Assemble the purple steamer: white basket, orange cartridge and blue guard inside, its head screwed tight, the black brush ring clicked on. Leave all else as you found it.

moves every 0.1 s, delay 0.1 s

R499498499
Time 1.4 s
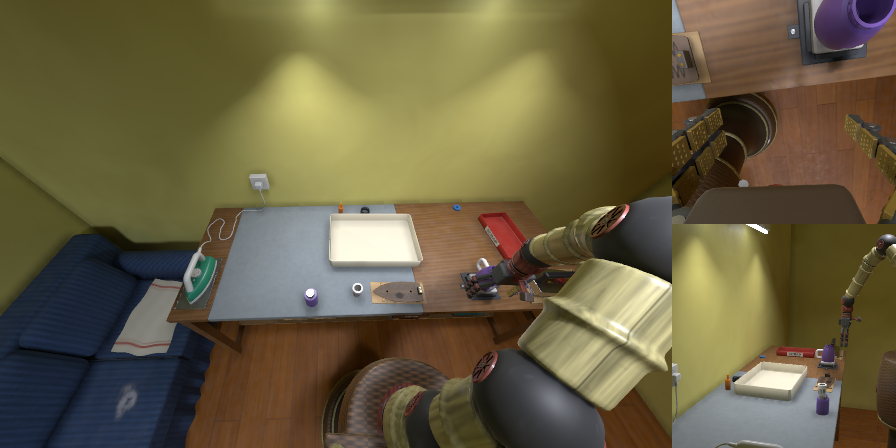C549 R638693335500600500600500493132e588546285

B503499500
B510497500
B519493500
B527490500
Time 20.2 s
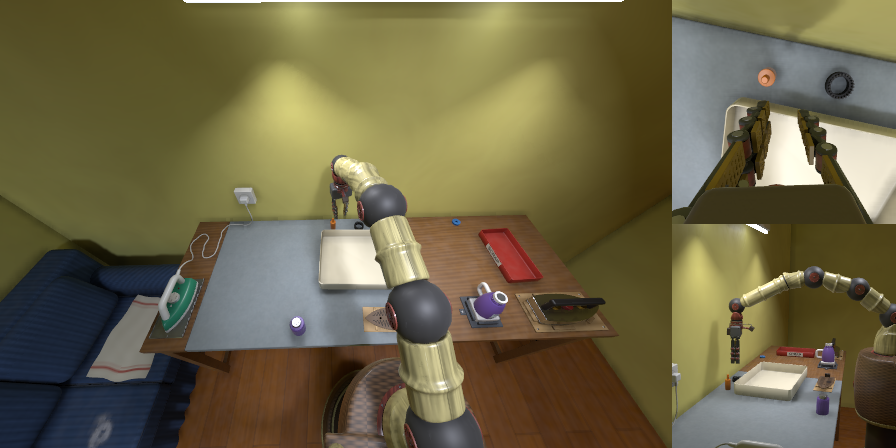C549 R505698442500600503597500524033e528590342

R483517512
R496505504501500501500
hold
hold
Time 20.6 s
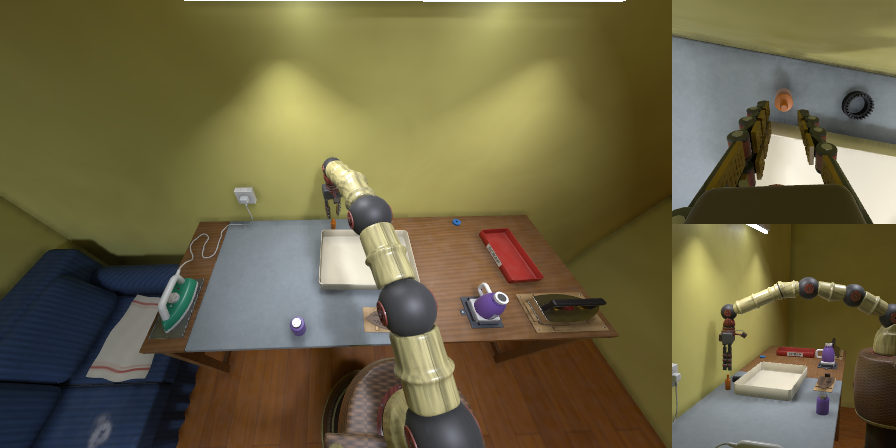C550 R499704446500600503597499523033e524602346

hold
hold
R501500499
R503499499
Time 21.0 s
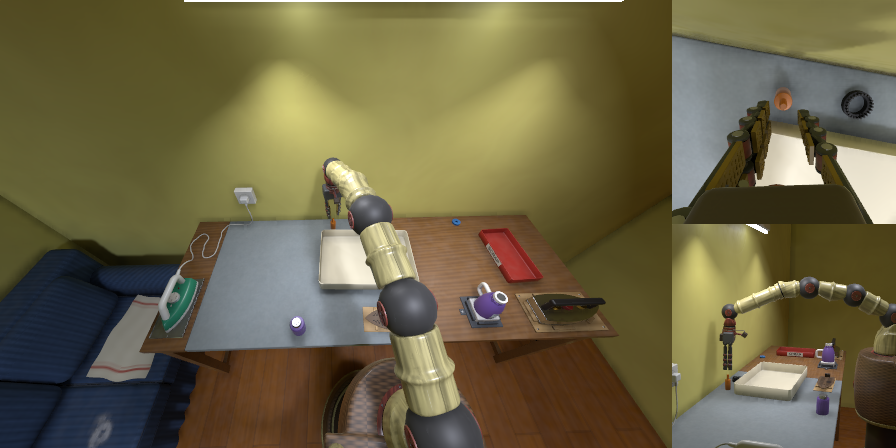C549 R499704447499600504597500523033e524602346

R503498498
hold
hold
hold
R500505499
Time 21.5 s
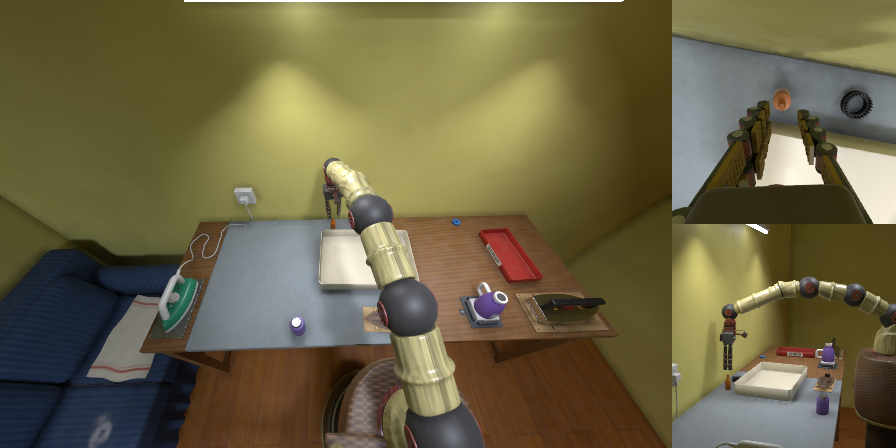C549 R499704447499600504597500523033e524602346

R500513499
R500521499
R500524499
R500520499
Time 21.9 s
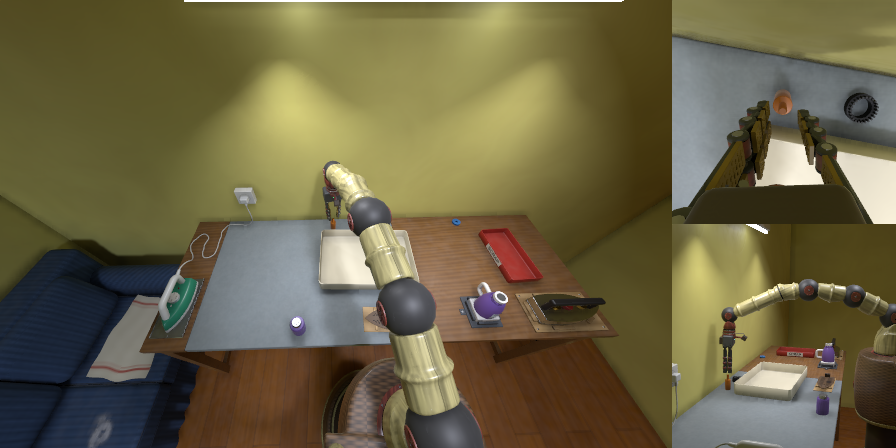C549 R499710447499600504597500523033e523606347

R500512499
R501504498
hold
R501498498
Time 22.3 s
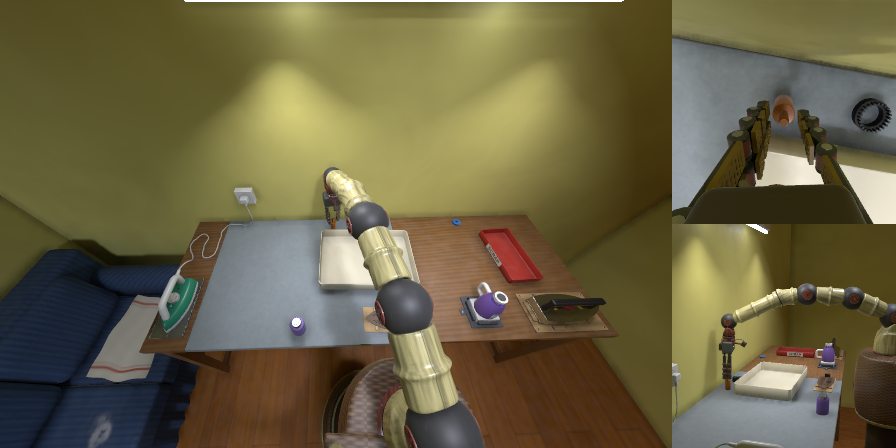C549 R499717447500600503597500523033e523610348

hold
R501498499500500500467
R501498498
hold
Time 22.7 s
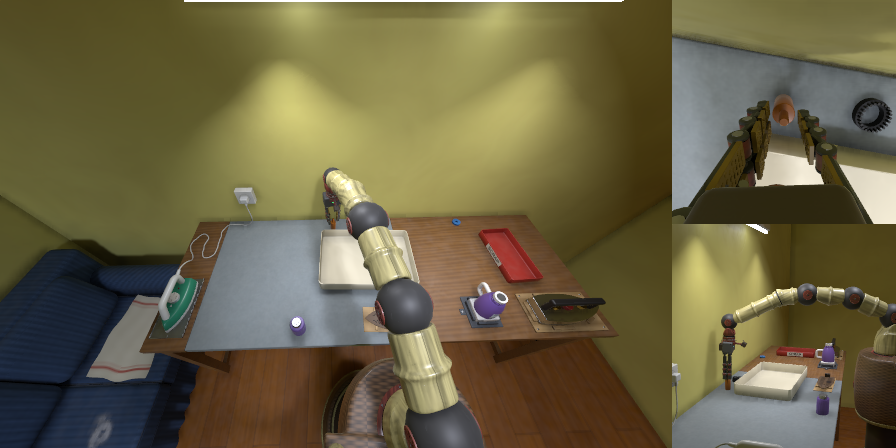C549 R499717448499600504597500523033e523611348

hold
hold
hold
hold
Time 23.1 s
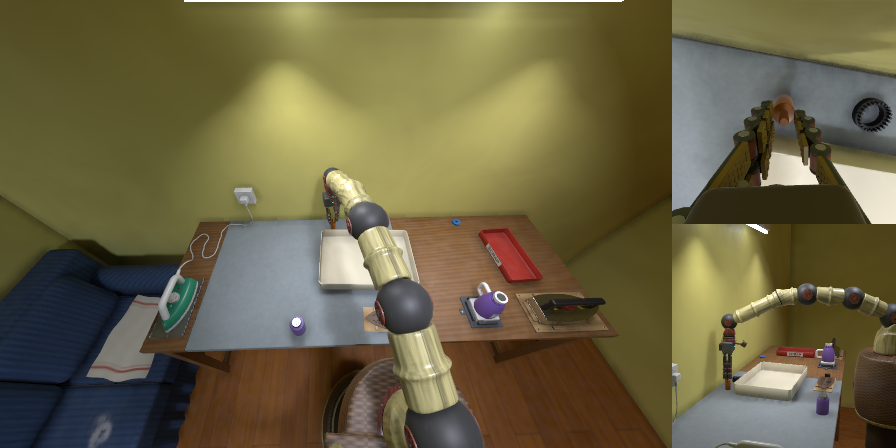C549 R499717447500600504597500523020e523610348

hold
hold
hold
hold
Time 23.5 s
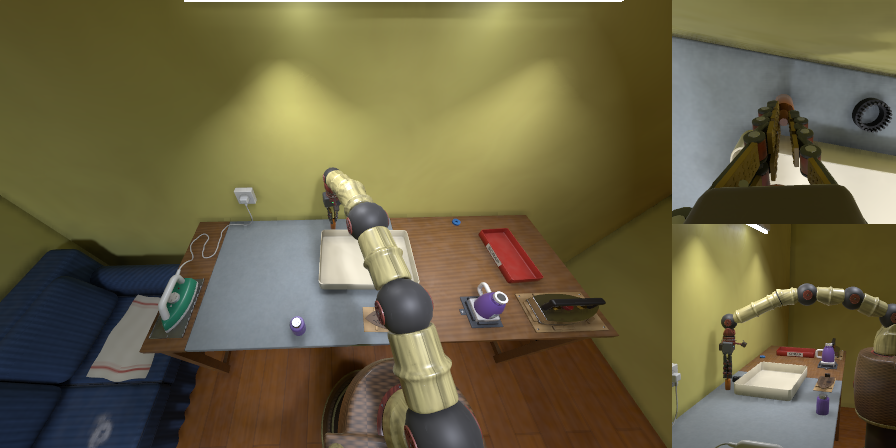C549 R499717447500600503597500523010e523610348

hold
hold
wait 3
R502496497
hold
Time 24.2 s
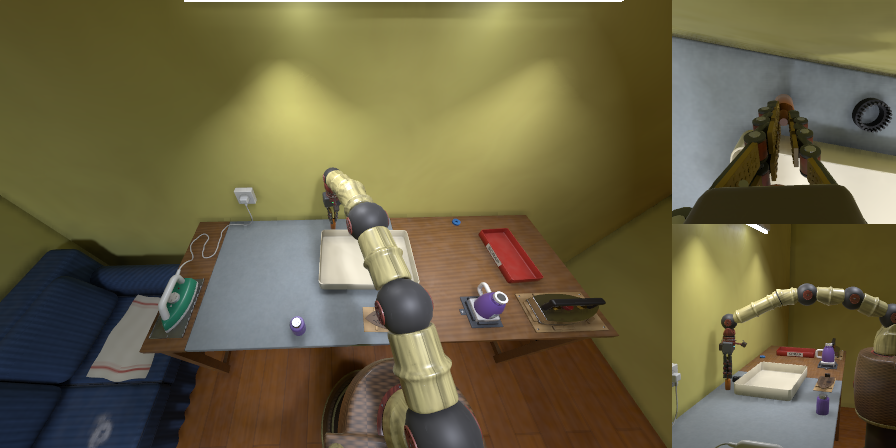C549 R499717447500600504597500523009e523610348

hold
hold
hold
R502476497
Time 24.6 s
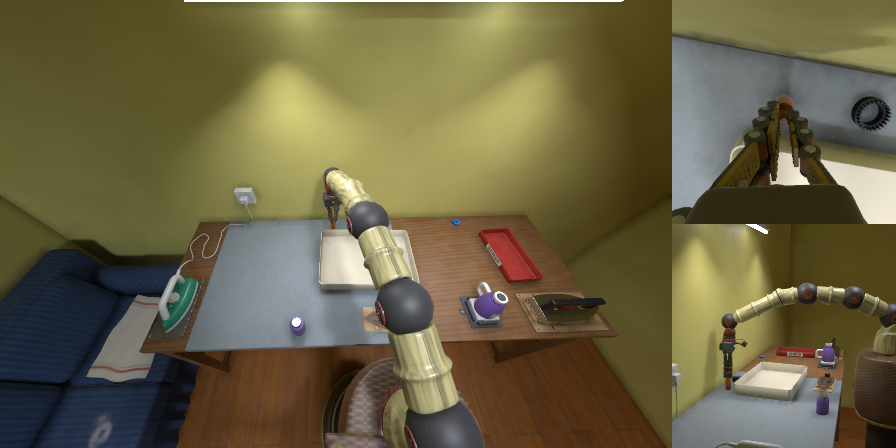C549 R499716447500600503597500523009e523610348

R505455495
R513441490
R523448482
R533457476
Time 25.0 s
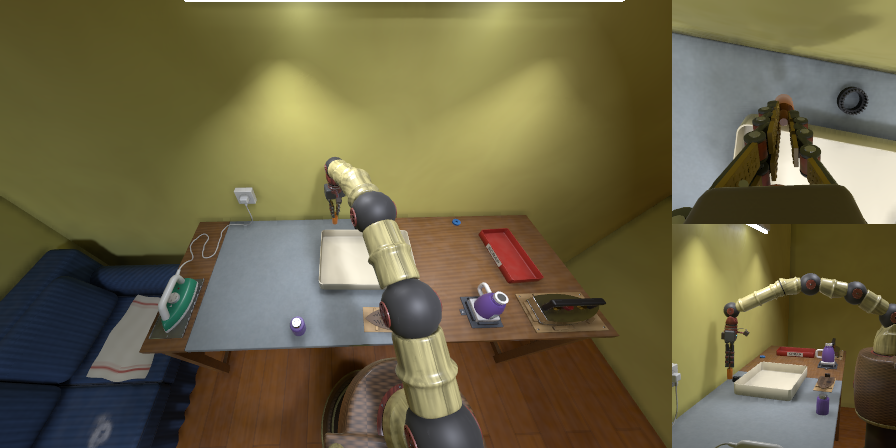C549 R502700444499600504597500523009e525598344

R540468471
R545478467
R547483466
R548485465
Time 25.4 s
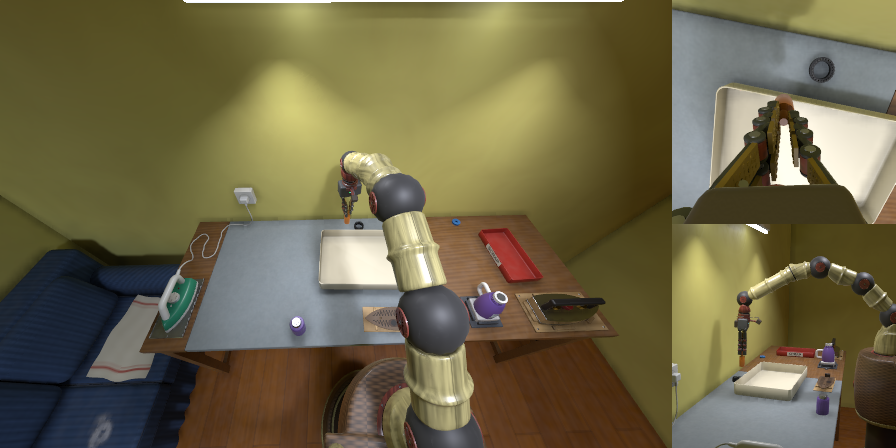C549 R518688433499600505597500523009e533577335

R548486464
R548485464
R548485465
R548485466
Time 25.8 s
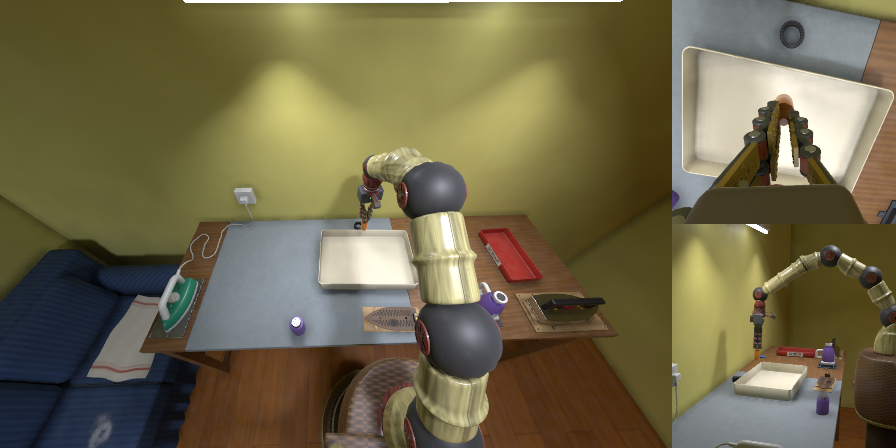C549 R537683418499600504597500523009e542563324

R548486465
R547486465
R547486465
R548486465
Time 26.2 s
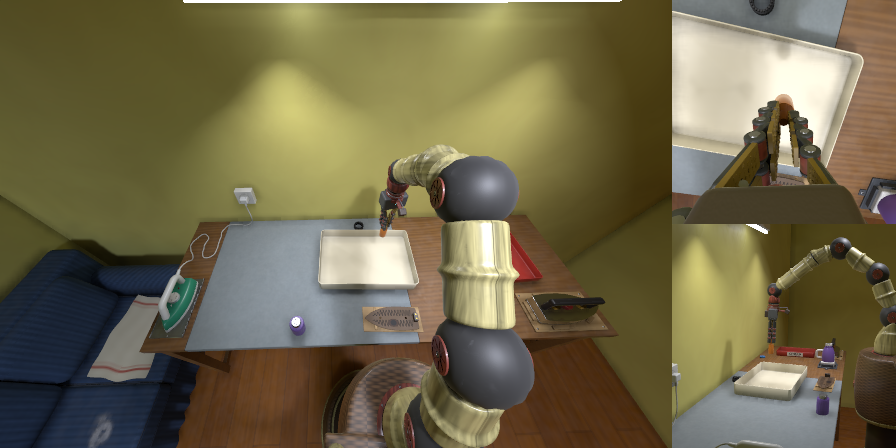C549 R556677404499600504597500523009e551553313

R548486465
R548486465499500500500
R548486465
R548486466
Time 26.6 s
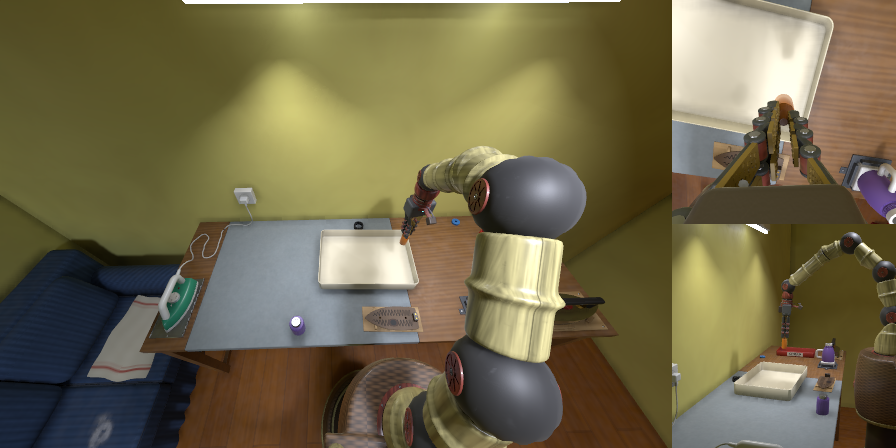C549 R576672390499600504597500523009e558546302

R548486465
R548486465
R547485465
R547485466
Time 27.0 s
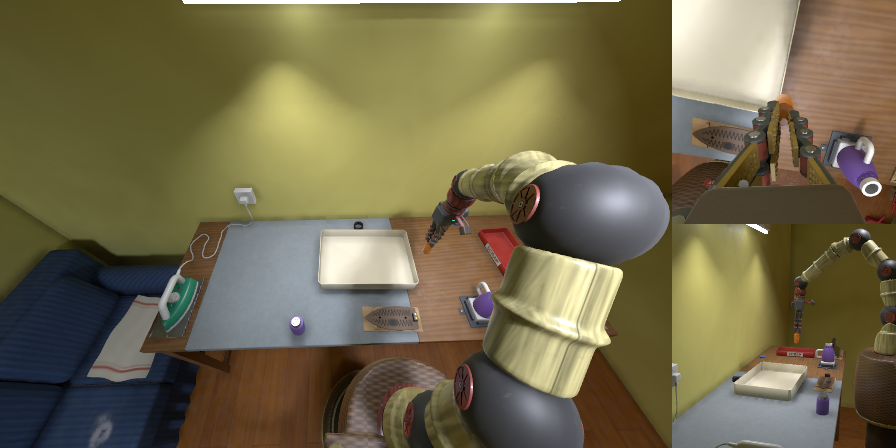C549 R595667376499600504597500523009e564541291

R547485466
R547487466
R548486466
R548486466
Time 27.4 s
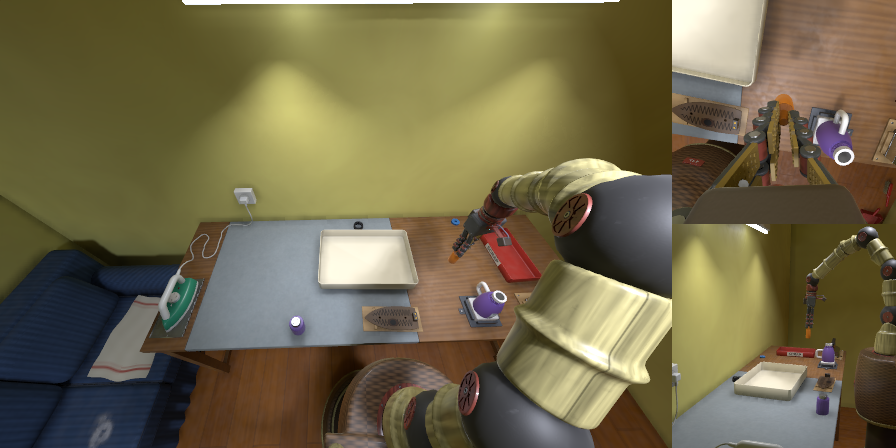C549 R614662362499600504597500523009e569538283

R547485465
R547486465
R547487465
R547494466
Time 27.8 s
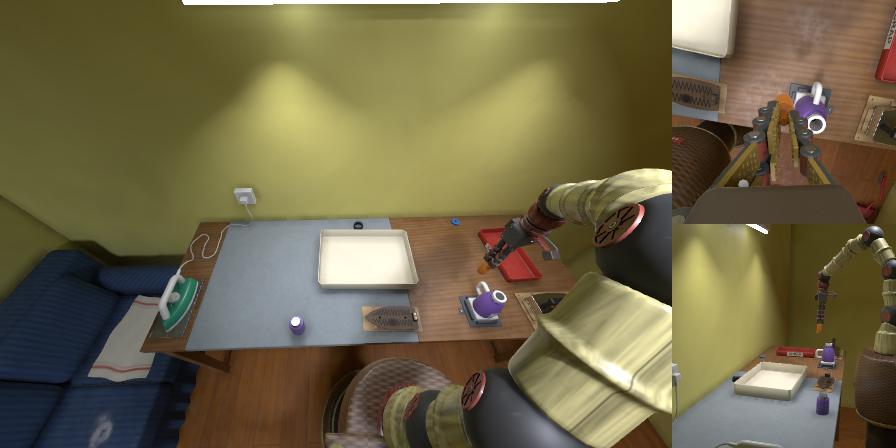C549 R634657347499600504597500523009e574536276

R545503467
R537522473
R526538481
R513542490
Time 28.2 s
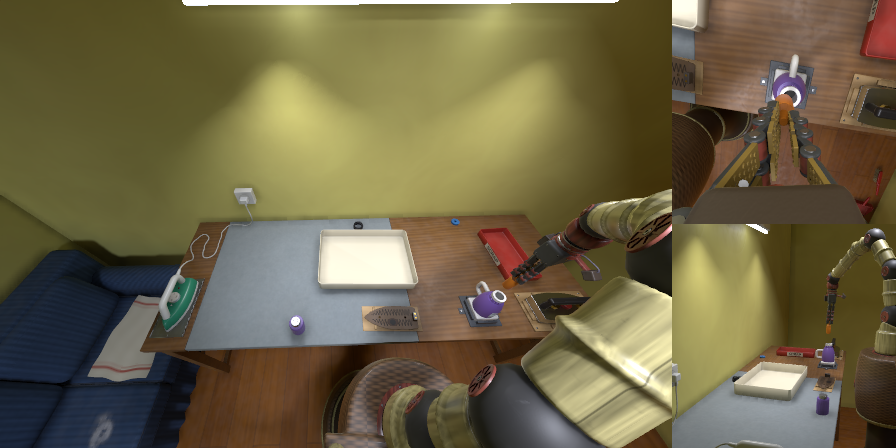C549 R650662335498600504597501523009e581538274

R504535496
R499519499
R498506499
hold
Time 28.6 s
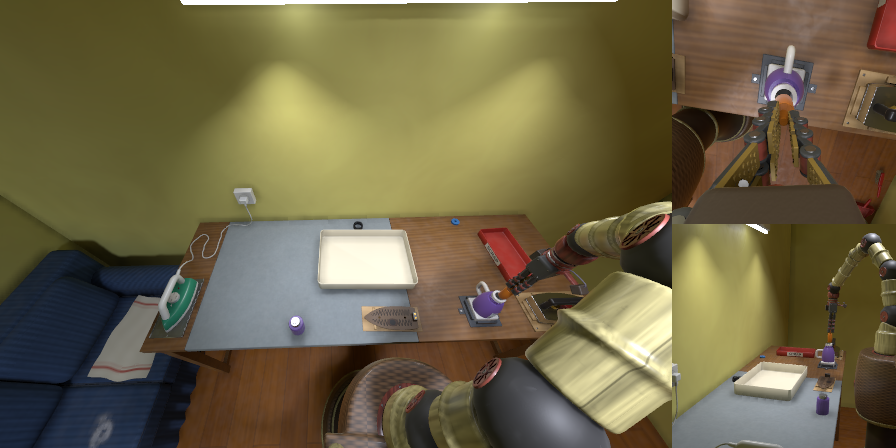C549 R652675333499600503597500523009e587543277

hold
hold
hold
R498499500
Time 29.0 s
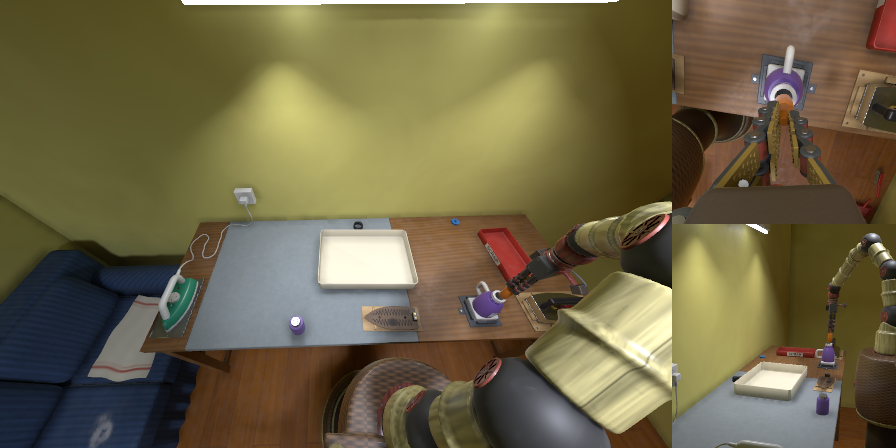C549 R653675333499600504597500523009e588543278

Re505498506
R498498500
hold
hold
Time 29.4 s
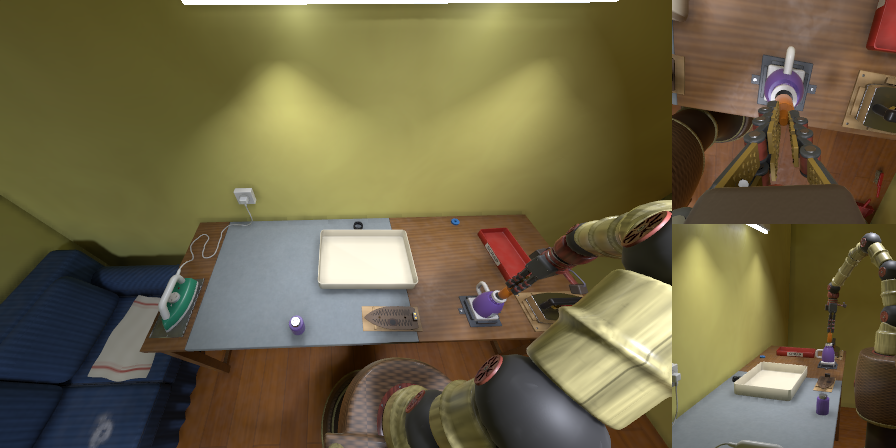C549 R653675334499600504597500523009e588542278

hold
R498500500
R498502501
R499503501
R500503500
R499504499
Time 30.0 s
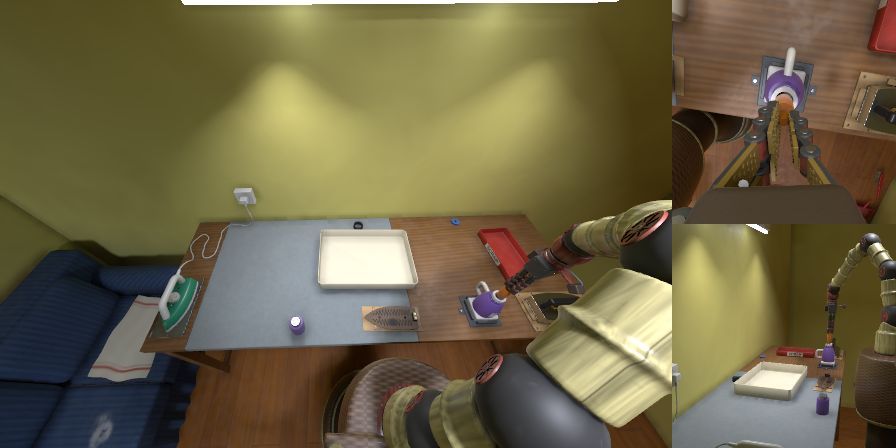C549 R652676334499600503597500523009e589543279

R499507498
R498513498
R499518499
R498525499
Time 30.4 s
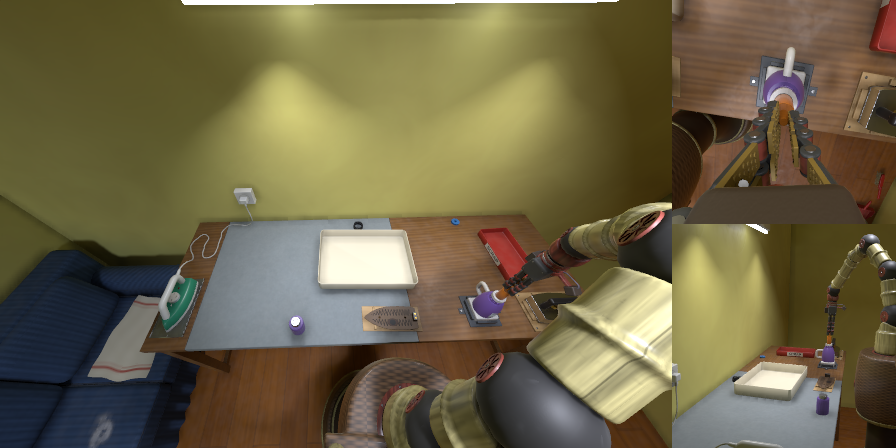C549 R653679334500600504597500523009e590544280

R498530499
R497531498
R497529498
R497525497
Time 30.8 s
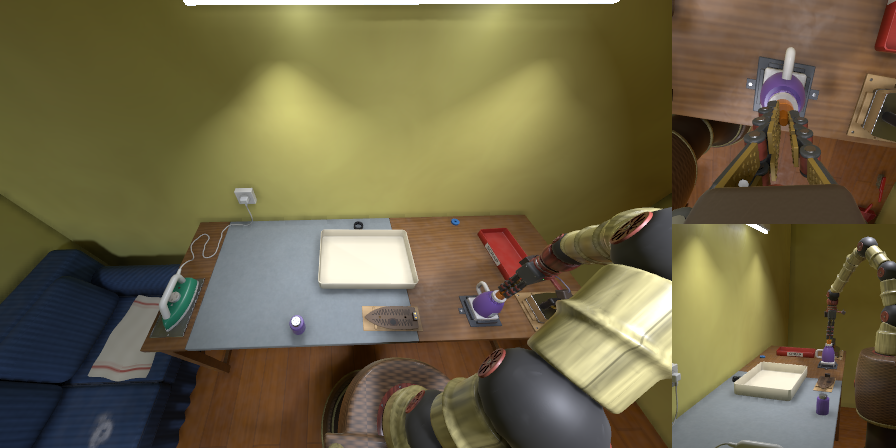C549 R654687335500600504597499523009e594548284

R497522496
R497517496
R497513497
R497513497
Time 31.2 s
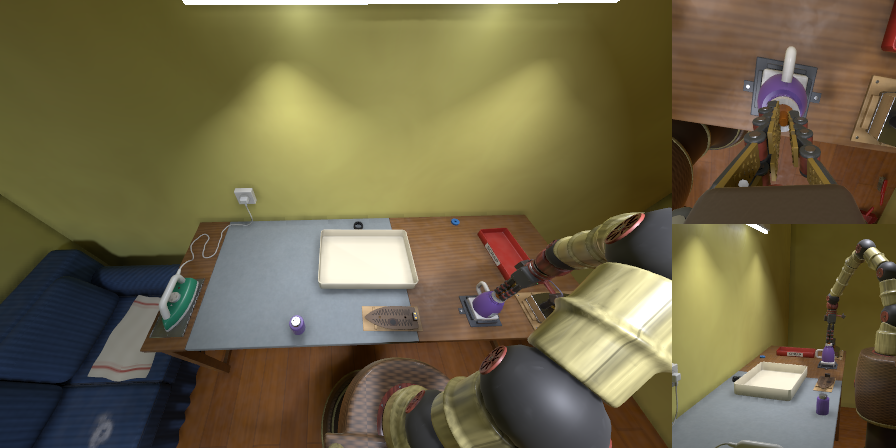C549 R654692335500600504597499523009e596550285

hold
hold
R497506497
R497501497499500501525
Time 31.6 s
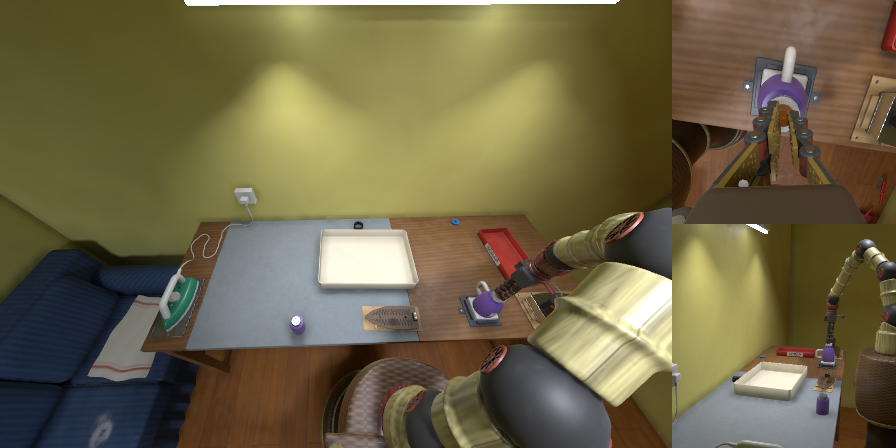C549 R654692336500600504597499523009e597550286

R497499497
hold
hold
hold
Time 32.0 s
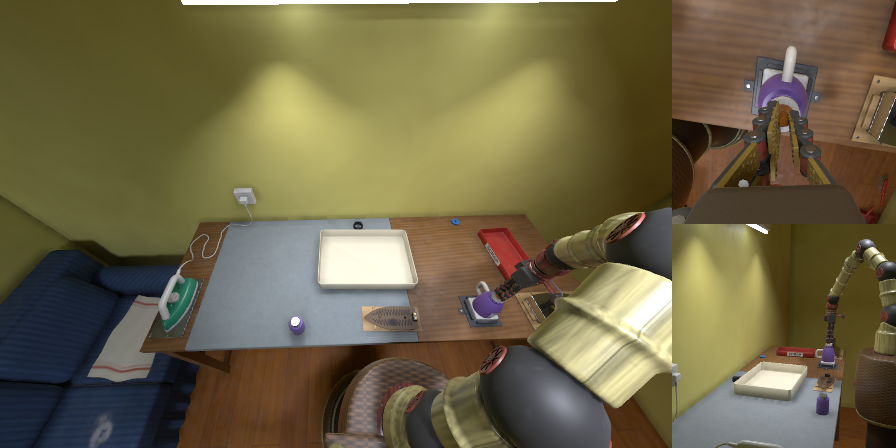C549 R653692335499600504597500523012e595550284

hold
hold
hold
hold
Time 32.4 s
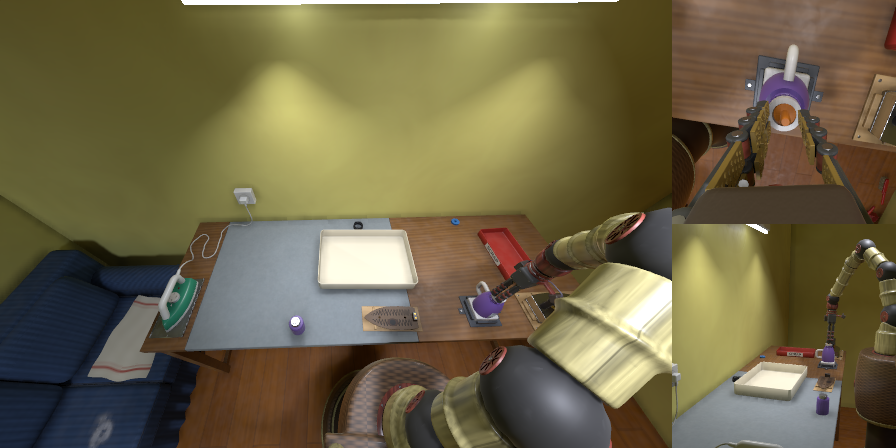C549 R652693334499600504597500523034e595550284

hold
hold
hold
R499498498
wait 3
R498485499
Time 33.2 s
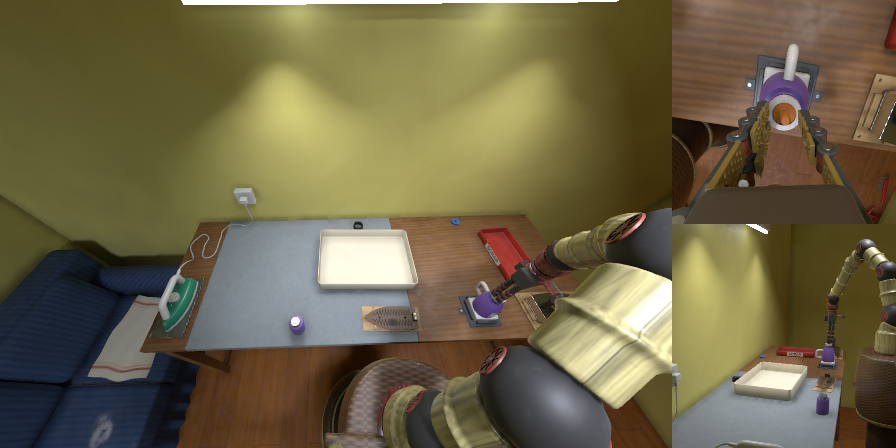C549 R652692334499600504597500523034e595550284

R498471499
R499462499
R499466498
R500478499
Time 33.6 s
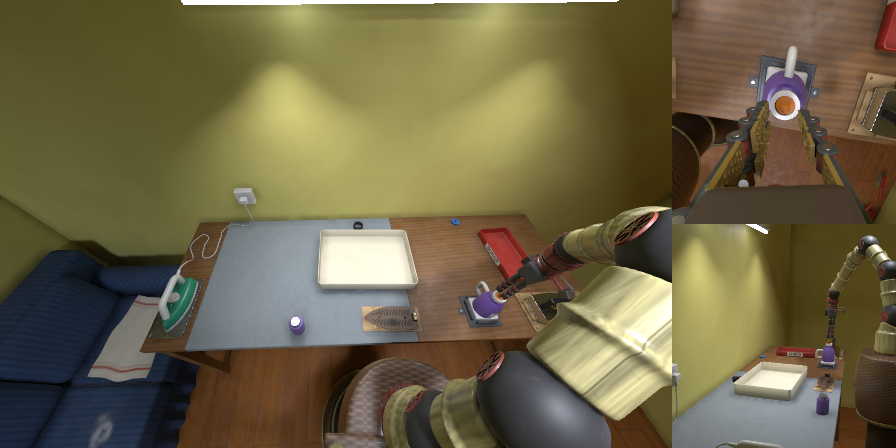C549 R652681334500600504597499523034e591546281

hold
hold
hold
hold
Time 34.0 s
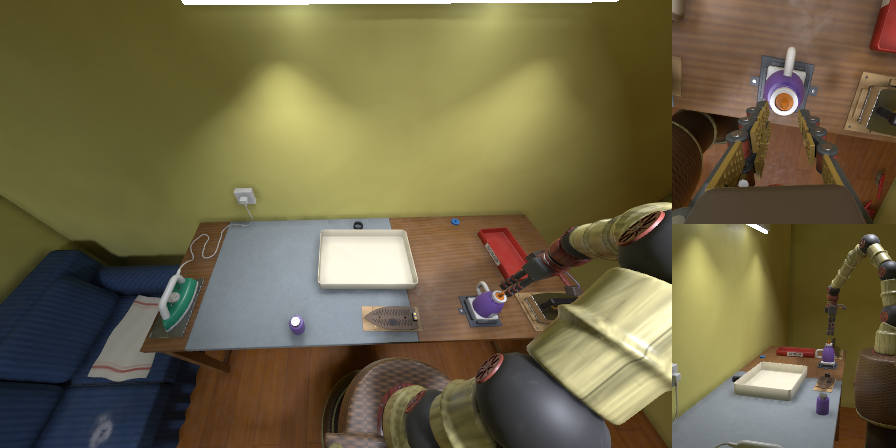C549 R652678334499600504597500523034e589544280

B500497500
B501488500
B503476500
B505463500
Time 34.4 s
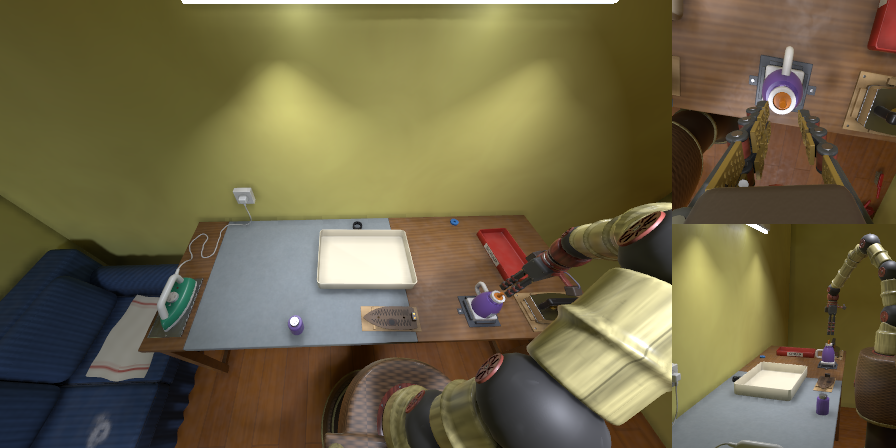C549 R654678334500600504597499523034e590544280

B505453499
B506446499
B507442499
B507441499
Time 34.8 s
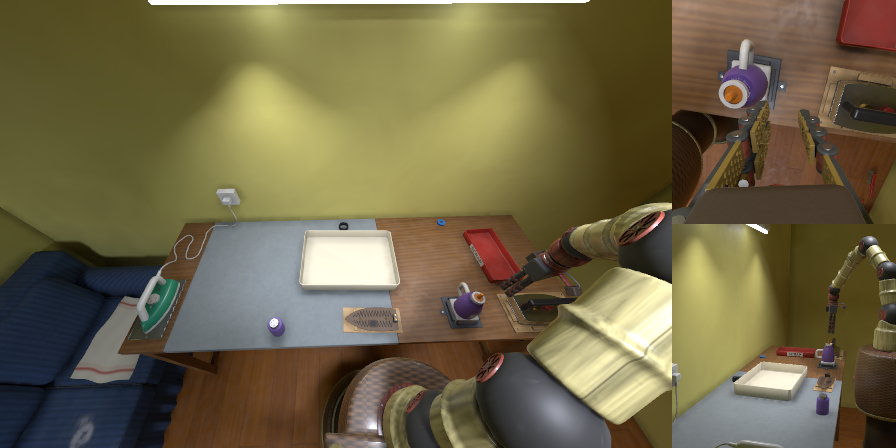C549 R653678334499600504597500523034e587544280

B506443499
B505449500
B505458500
B504469499
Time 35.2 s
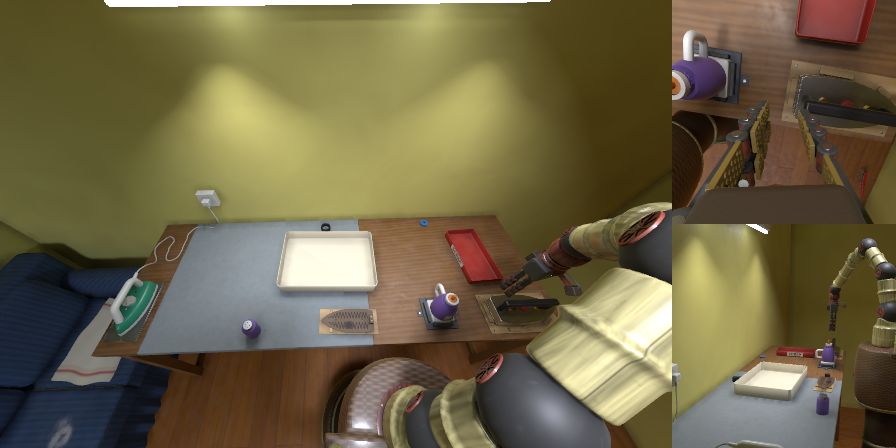C549 R651679334499600504597500523034e585544279

B502481499
hold
hold
hold
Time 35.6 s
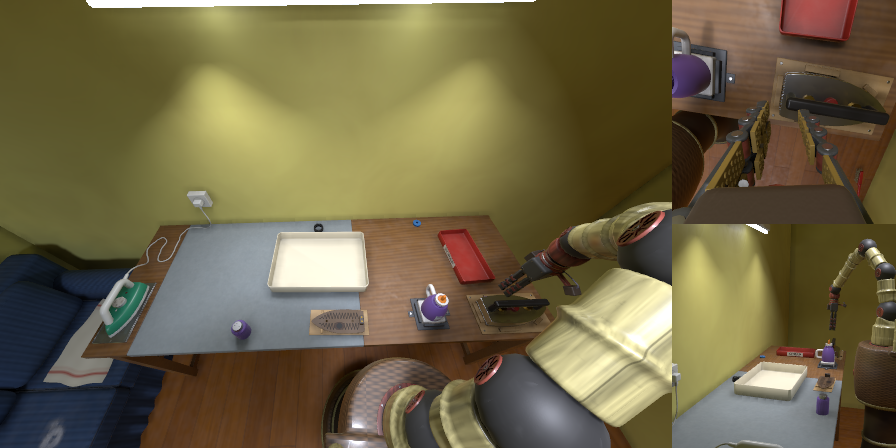C549 R651678334499600504597500523034e587544279

hold
hold
hold
hold
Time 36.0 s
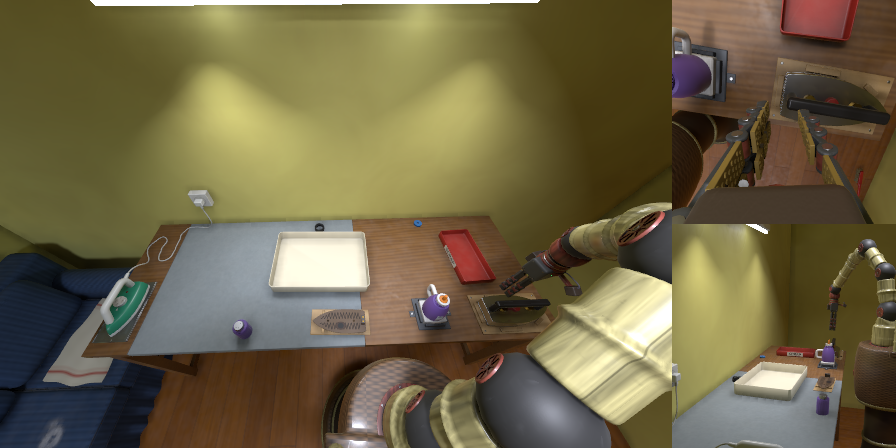C549 R653678334499600503597500523034e589544280

hold
R491504521501502500530
R485510543502503500500
R481515555502504500500
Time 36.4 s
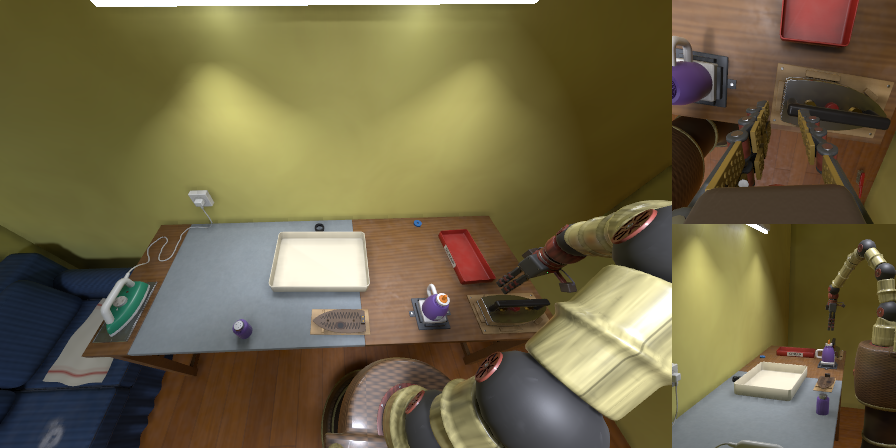C549 R651680340499600505598500521034e590545282

R481514555503504500500
R481513553503504500500
R481512552503504500500
R481512552504504500500
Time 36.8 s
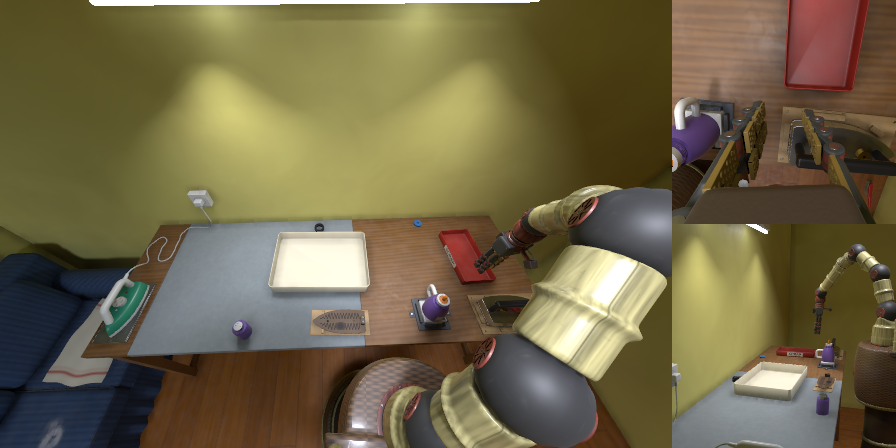C549 R644686362499600507599500516048e590551293

R481513553504504500500
R481513554504504500500
R481513555503504500500
R481513554503504500500
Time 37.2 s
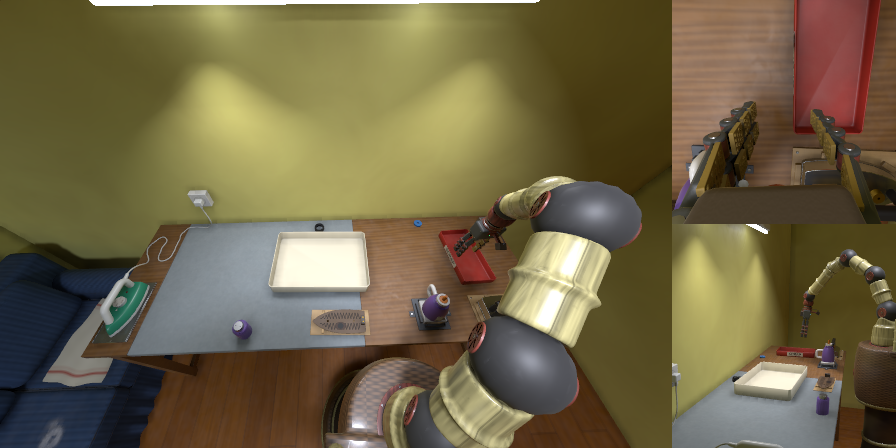C549 R636692385500599510599499510064e590559306

R482513553504504500500
R482513553504505500500
R481512553504505500500
R480513554504504500500
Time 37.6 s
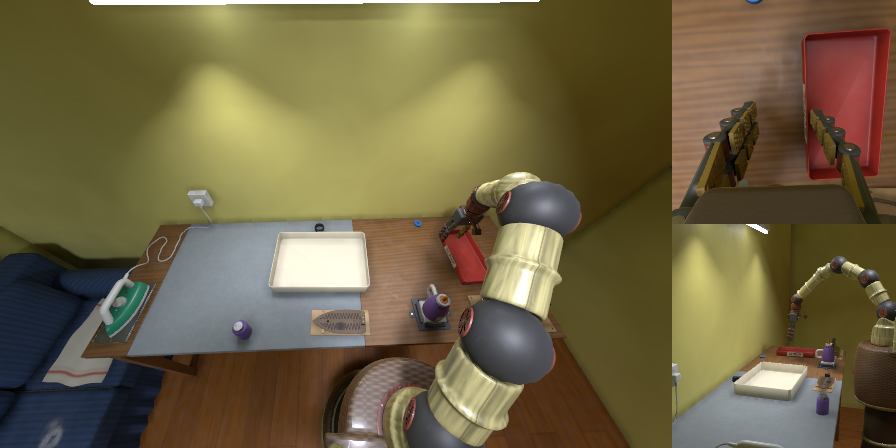C549 R629698407500599513600499504064e588570319

R481513554504504500500
R482513554504504500500
R482513553504504500500
R483517552504504500500
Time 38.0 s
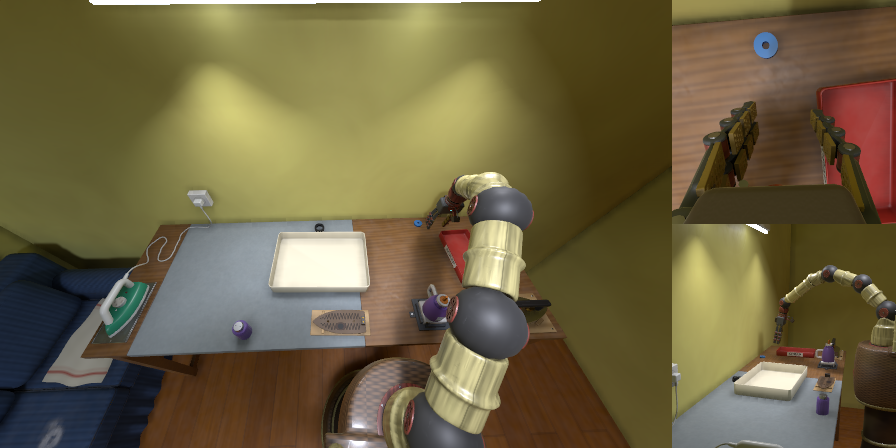C549 R622705430501599517600499498064e586583331

R484523548503503500500
R488534540503502500500
R492540529502502500500
R496529515502501500500
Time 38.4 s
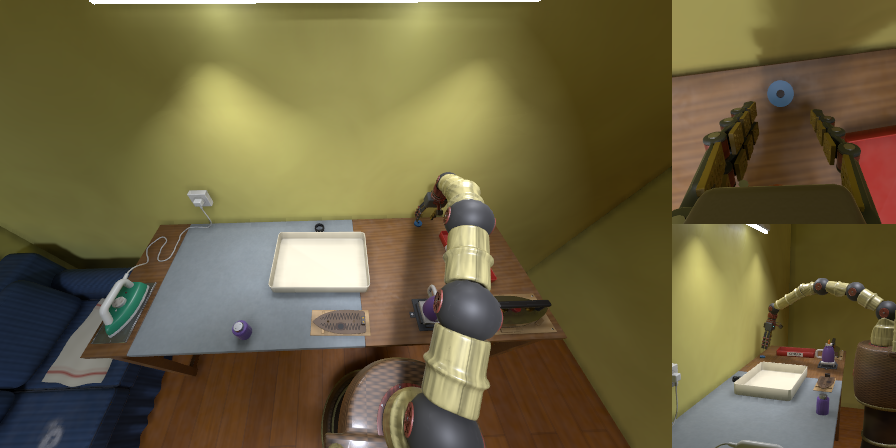C549 R617717448501598519600500494064e584603342

hold
hold
hold
hold
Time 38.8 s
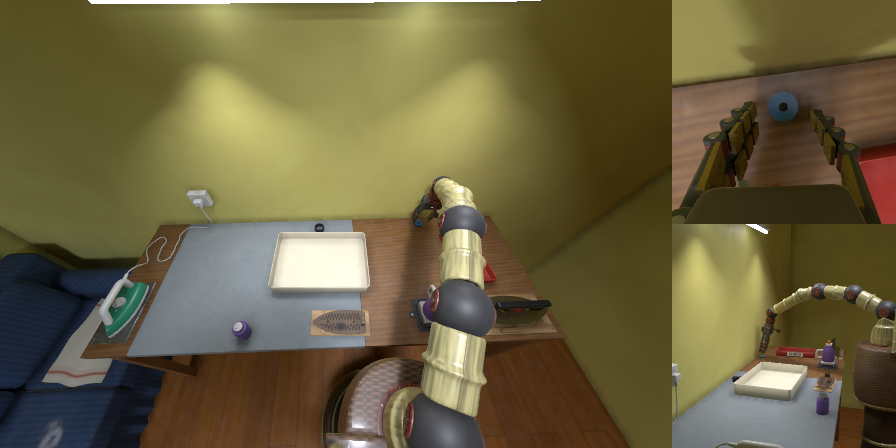C549 R617721451501598521600500493064e583611345

hold
R499501500
hold
hold
